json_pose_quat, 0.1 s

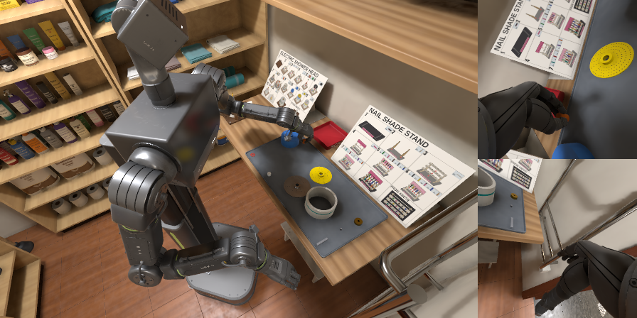R 381 -199 137, 0 0 -100, 100 0 0, 81, tips 13 -10 103, 18 89 104, 3 90 105, -11 90 102, -24 88 86. L 397 427 99, -4 25 -97, -98 -19 -1, 6, tips 13 -28 105, 20 -44 104, 5 -48 105, -8 -36 48, -18 -35 44. Base. Camera 399 -406 925, -26 60 -75, 96 27 -11
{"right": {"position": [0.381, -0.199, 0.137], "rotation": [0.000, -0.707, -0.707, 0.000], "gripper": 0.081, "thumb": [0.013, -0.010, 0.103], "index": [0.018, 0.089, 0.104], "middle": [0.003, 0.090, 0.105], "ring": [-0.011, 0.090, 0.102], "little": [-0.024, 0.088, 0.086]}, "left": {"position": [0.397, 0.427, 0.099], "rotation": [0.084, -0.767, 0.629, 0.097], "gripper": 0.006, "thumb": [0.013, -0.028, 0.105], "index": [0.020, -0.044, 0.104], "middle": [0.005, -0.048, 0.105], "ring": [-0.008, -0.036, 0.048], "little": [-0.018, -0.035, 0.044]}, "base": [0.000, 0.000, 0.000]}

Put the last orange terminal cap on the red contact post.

{"right": {"position": [0.381, -0.199, 0.138]}, "left": {"position": [0.330, 0.483, 0.108], "rotation": [0.072, -0.841, 0.524, 0.116], "gripper": 0.000, "thumb": [0.012, -0.034, 0.103], "middle": [0.005, -0.042, 0.103], "ring": [-0.008, -0.035, 0.049]}}
